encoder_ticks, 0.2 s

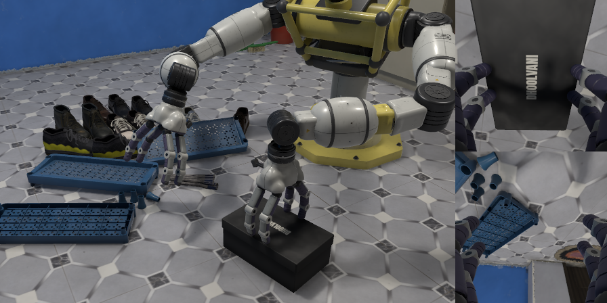R joints 93 27 -62 82 44 -86 -37, 1060 -269 232, 45 -6 -89, 14 99 0, 200, tips 29 -113 235, 29 113 234, -29 112 235, -29 -113 235. L joints 102 21 -81 68 76 -88 38, 956 193 142, 0 0 -100, -99 14 0, 152, tips 29 88 234, 29 -89 234, -29 -88 234, -29 91 234. Torso joints 18. Camera 1993 782 1022, -70 -54 -47, -61 79 0
3102,2360,1339,2977,2554,1074,1630,200,29,-113,235,29,113,234,-29,112,235,-29,-113,235,3205,2290,1123,2826,2908,1050,2483,152,29,88,234,29,-89,234,-29,-88,234,-29,91,234,18

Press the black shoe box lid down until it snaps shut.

3105,2360,1340,2979,2554,1072,1630,200,29,-113,235,29,113,235,-29,112,235,-29,-113,235,3205,2293,1128,2828,2910,1049,2481,159,29,92,234,29,-97,234,-29,-93,235,-29,90,236,16
